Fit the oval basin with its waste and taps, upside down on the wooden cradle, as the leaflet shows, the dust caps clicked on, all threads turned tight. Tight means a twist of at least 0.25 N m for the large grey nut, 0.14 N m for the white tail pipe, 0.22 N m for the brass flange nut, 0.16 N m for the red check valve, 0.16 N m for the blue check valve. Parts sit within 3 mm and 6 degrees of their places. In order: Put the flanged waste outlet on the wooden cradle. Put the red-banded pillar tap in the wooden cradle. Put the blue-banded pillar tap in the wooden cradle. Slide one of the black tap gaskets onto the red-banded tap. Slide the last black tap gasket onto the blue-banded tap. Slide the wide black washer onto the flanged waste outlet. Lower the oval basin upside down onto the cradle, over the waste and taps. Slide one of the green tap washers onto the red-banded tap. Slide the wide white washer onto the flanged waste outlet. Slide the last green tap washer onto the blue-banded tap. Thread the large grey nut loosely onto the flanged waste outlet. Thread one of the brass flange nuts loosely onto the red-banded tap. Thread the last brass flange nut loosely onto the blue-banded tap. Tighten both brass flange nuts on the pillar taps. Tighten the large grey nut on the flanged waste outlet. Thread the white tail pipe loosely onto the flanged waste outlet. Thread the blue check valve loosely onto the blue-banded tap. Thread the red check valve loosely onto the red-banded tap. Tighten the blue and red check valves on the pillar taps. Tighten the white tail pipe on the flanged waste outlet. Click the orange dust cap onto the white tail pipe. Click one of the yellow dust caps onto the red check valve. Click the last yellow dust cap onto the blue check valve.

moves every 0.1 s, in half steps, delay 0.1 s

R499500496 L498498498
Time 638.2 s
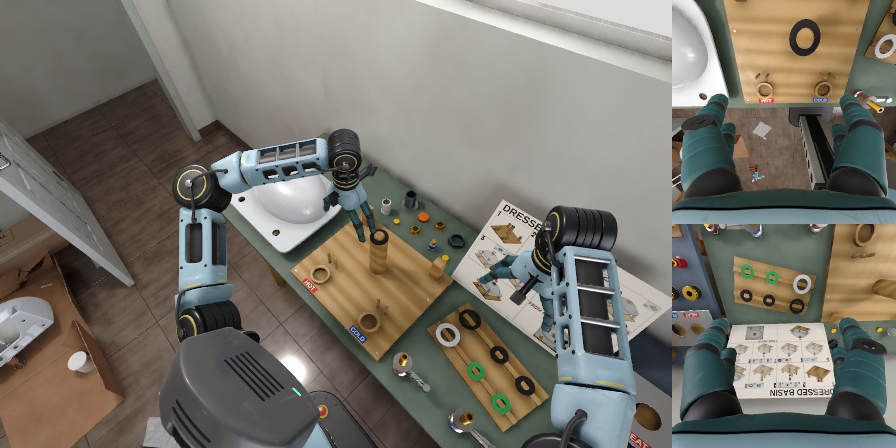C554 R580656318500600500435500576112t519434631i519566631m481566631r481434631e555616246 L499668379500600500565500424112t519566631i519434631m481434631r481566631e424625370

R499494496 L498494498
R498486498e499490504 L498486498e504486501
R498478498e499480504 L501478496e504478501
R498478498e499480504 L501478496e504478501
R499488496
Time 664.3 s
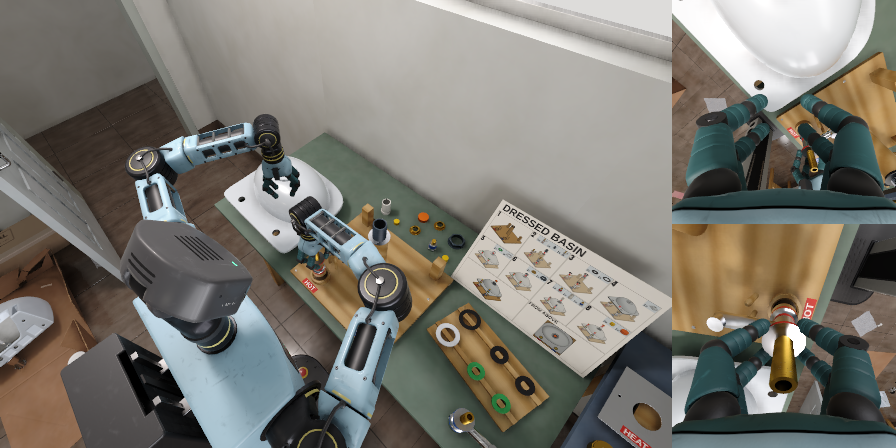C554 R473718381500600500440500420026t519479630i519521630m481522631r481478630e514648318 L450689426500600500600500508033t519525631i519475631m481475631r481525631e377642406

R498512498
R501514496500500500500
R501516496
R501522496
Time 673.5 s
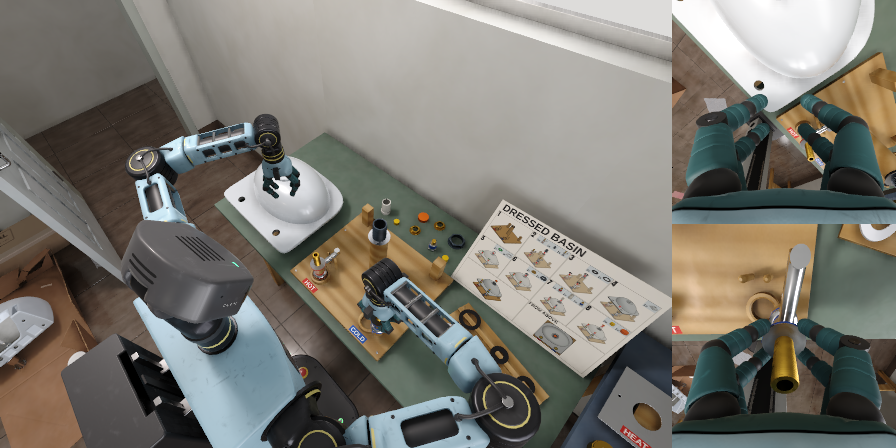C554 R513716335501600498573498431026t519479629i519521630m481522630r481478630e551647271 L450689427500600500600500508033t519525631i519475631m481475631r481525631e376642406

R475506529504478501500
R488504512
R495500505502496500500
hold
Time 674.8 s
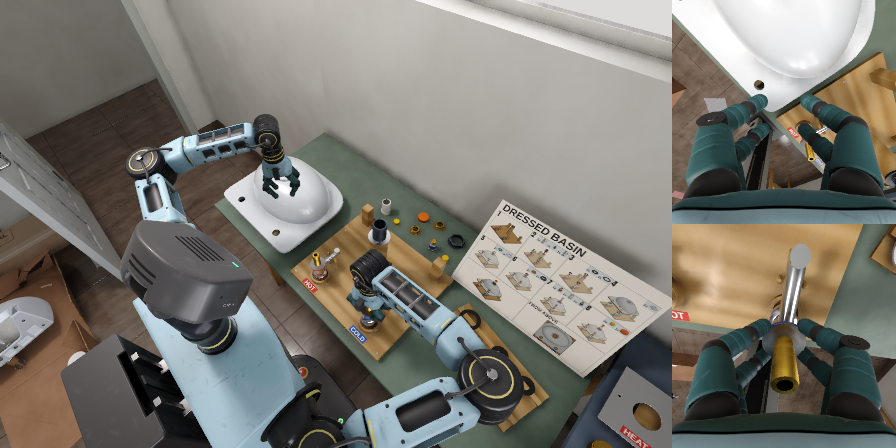C554 R509717340500600500579500439026t519479629i519521630m481522630r481478630e550648276 L450689426500600500600500508033t519525631i519475631m481475631r481525631e376642406

hold
hold
hold
R500500498500498500500t499520492i501466483m501464481r501536481
R503506496i501466483m501464481r501536481
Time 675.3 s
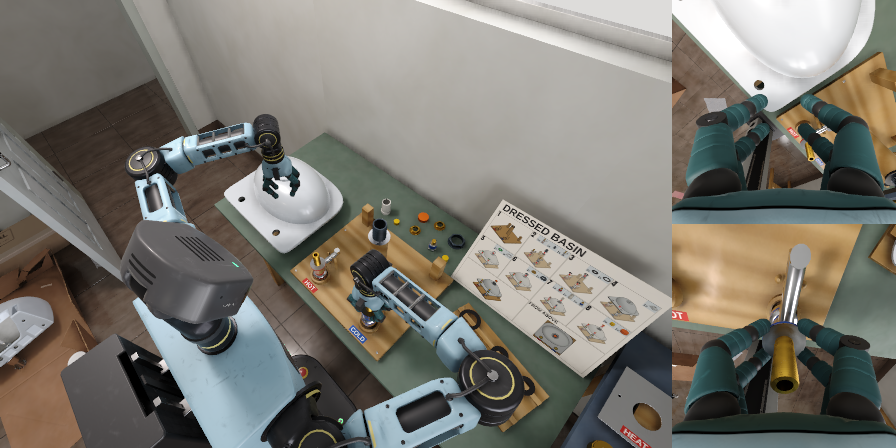C554 R509717339500600500579500439026t519479629i519521630m481522630r481478630e550648276 L450689426500600500600500508033t519525631i519475631m481475631r481525631e376642406

R503510496i501467483m501464481r501536481
R503512496i501467483m501464481r501536481
R500514498i501467483m501464481r501536481
R500516498i501467483m501464481r501536481
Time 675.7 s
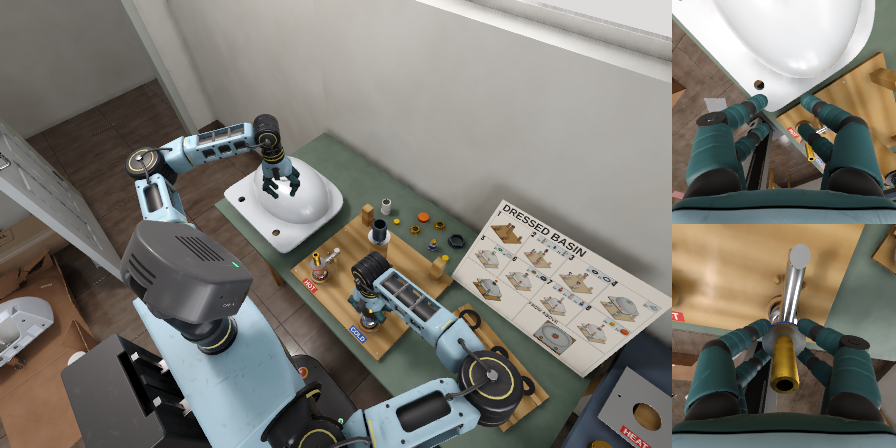C554 R510720339500600500580500439026t519479630i519521630m481522630r481478630e550650276 L450689426500600500600500508033t519525631i519475631m481475631r481525631e376642406

R499524496i501467483m501464481r501536481
R499528496i501467483m501464481r501536481
R499522496i501467483m501464481r501536481
R500512498i501467483m501464481r501536481
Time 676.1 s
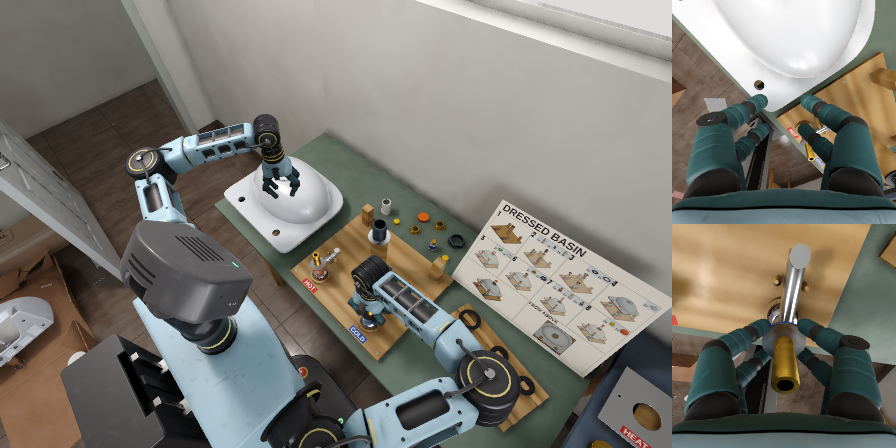C554 R510724339500600500580500439026t519479630i519521630m481522630r481478630e550652276 L450689427500600500600500508033t519525631i519475631m481475631r481525631e376642406

Ri501467483m501464481r501536481
Ri501467483m501464481r501536481
Ri501467483m501464481r501536481
Ri501467483m501464481r501536481
R501498496t500510497i501482493m501480493r501520493
Rt500499500i500500501m500499500r500499500
Rt500498500i500502500m500502500r500498500
Rt500497500i500504500m500504500r500496500
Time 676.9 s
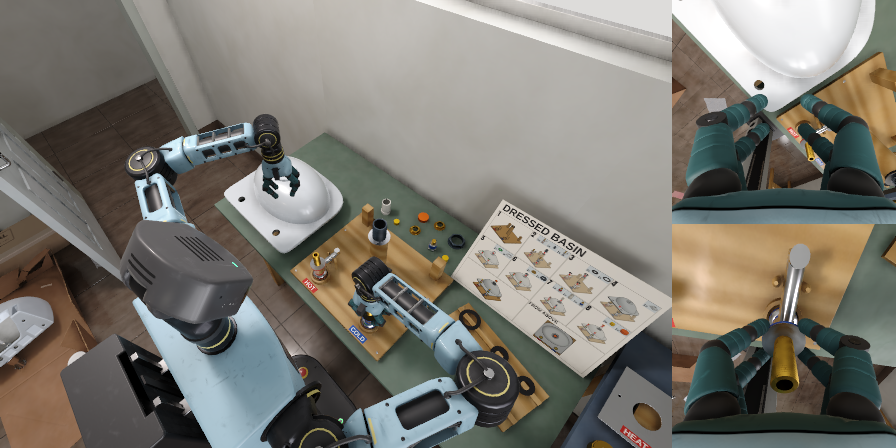C554 R510725339500600500580500439030t519477630i519523631m481524631r481475630e550652276 L450689426500600500600500508033t519525631i519475631m481475631r481525631e376642406

Rt500492500i500509500m500508500r500493500
Rt500490501i500510500m500510500r500491500
Ri500507500m500507500r500492500
Rt500497500m500503500r500497500
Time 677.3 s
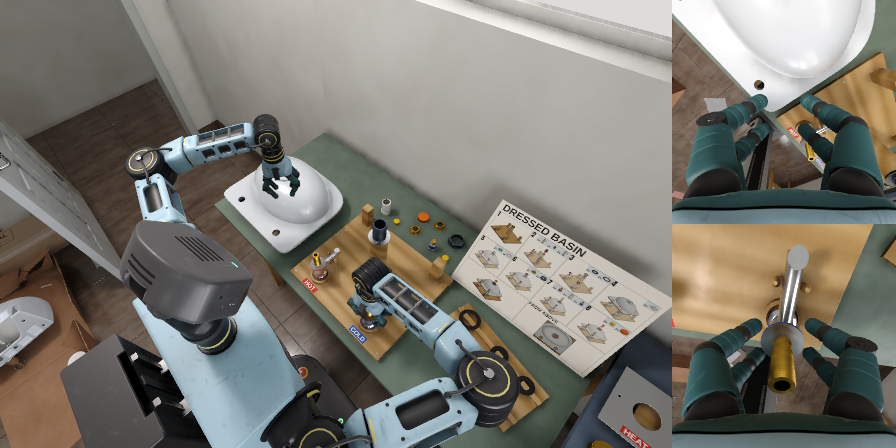C554 R510725339500600500580500439048t519467631i519532630m481532631r481467631e550652276 L450689426500600500600500508033t519525631i519475631m481475631r481525631e376642406

R500486498t499500500
R500464498
R507432497t500502500i500496500m500496500r500504500
R515400494t500511498i500483497m500483497r500517497
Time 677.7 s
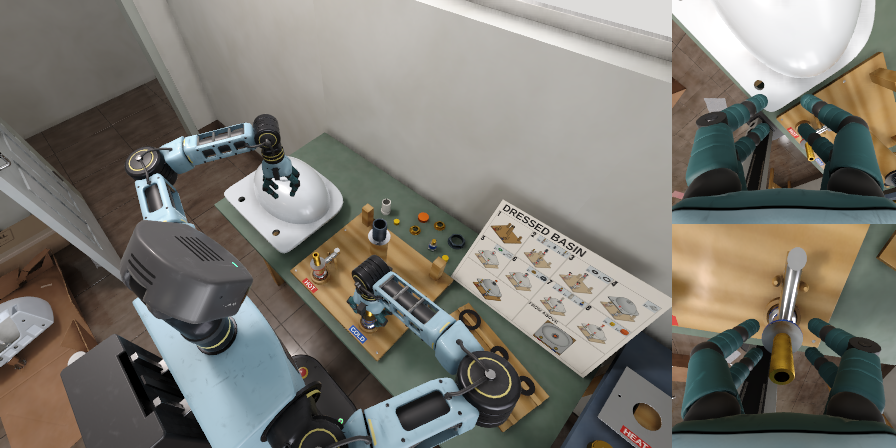C554 R510720339500600500580500439048t518468631i519532630m481532631r481467631e550650276 L450689426500600500600500508033t519525631i519475631m481475631r481525631e376642406

R541394484500502500500t500504500i500494500m500494500r500506500
R581412472500506500500t500513498i500482496m500482496r500518496
R617452463500508500500t500496502i500507502m500507502r500494502
R640496457500508500500e512502411
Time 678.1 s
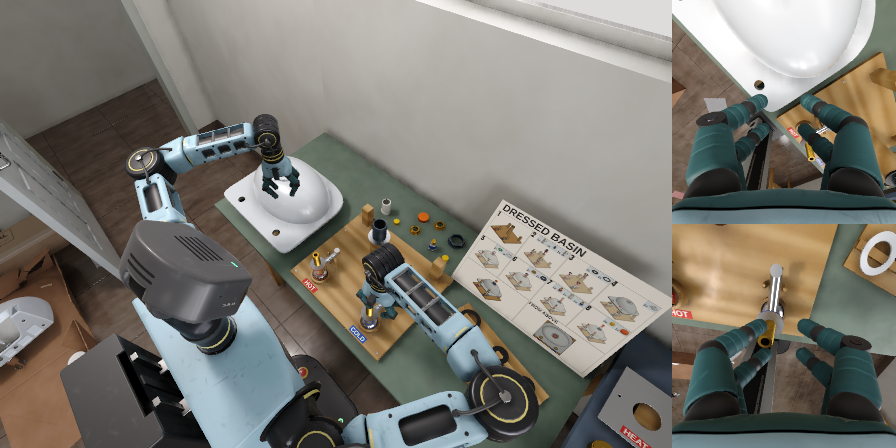C554 R521705336500600501578500438025t518478630i519519629m481519629r481481629e552644266 L450689426500600500600500508033t519525631i519475631m481475631r481525631e376642406

R647532454498508500500t500492501m500511502e506512420
R649554454498510500500t500497500
R646562456498510500500
R648564456500510498500
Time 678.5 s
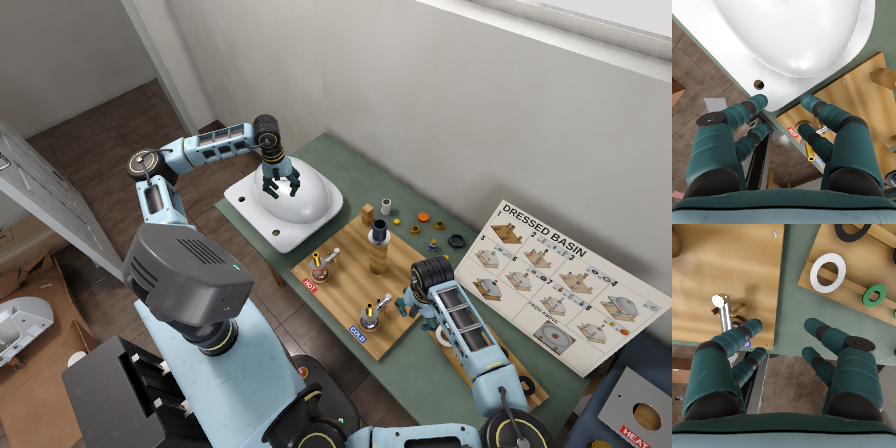C554 R546712329499600500575501434043t518470631i519529631m481530631r481471631e553647253 L450689426500600500600500508033t519525631i519475631m481475631r481525631e376643406

R647566454500510498500
R649566452500510498500
R647568452500510498500
R647568454501508496500e499524506
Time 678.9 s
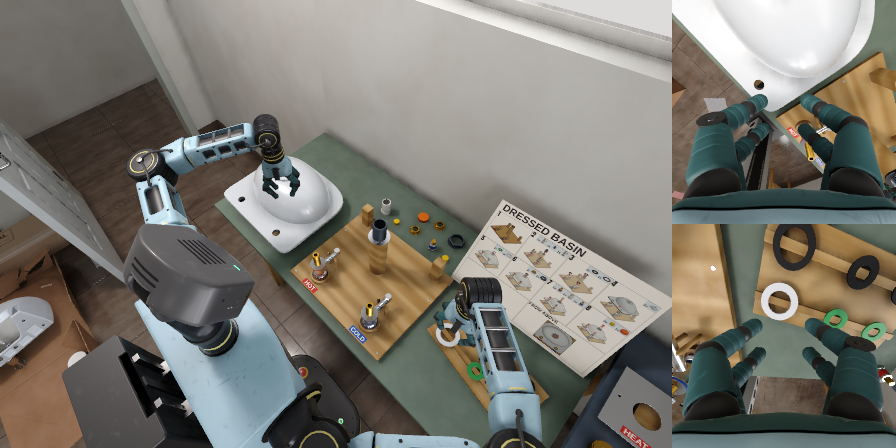C554 R570723322498600500571501429043t518470631i519530631m481530631r481470631e553652249 L450689426500600500600500508033t519525631i519475631m481475631r481525631e376643406

R638562456501508496500e501522520
R623556460501508496500
R598546466
R572532477501504496500
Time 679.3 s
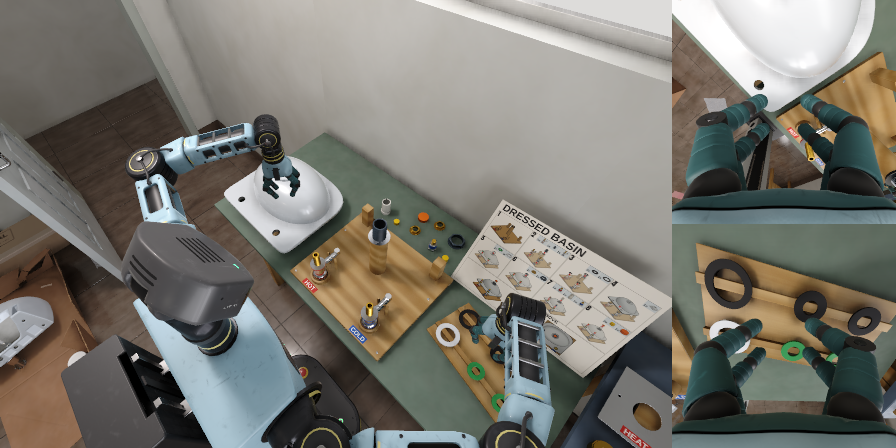C554 R591733315499600500568501426043t518470631i519530631m481530631r481470631e553656253 L450689426500600500600500508033t519525631i519475631m481475631r481525631e376642406

R545520485
R526510492
R511506496
hold
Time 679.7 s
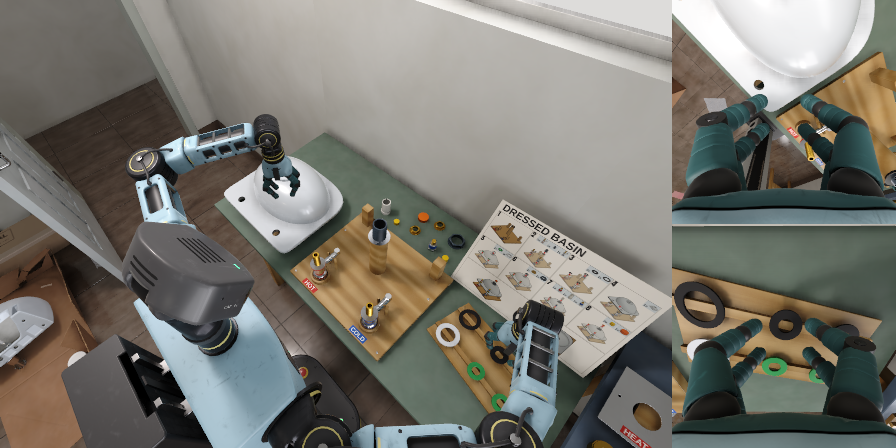C554 R597735313500600500567501426043t518470631i519530631m481530631r481470631e553658255 L450689426500600500600500508033t519525631i519475631m481475631r481525631e376642406

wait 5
R498498500
hold
hold
R496514497500502500500
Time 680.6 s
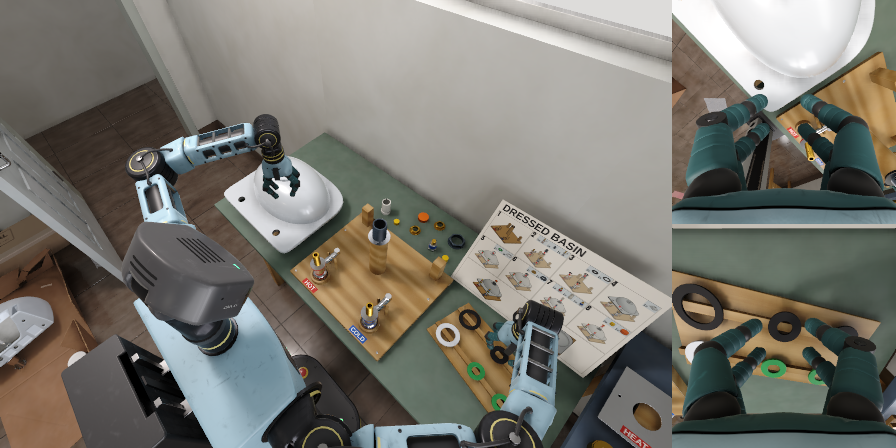C554 R598735314500600500567500426043t518470631i519530631m481530631r481470631e553658255 L450689426500600500600500508033t519525631i519475631m481475631r481525631e376642406

R495530495
R495544495
R497548495
R498542498
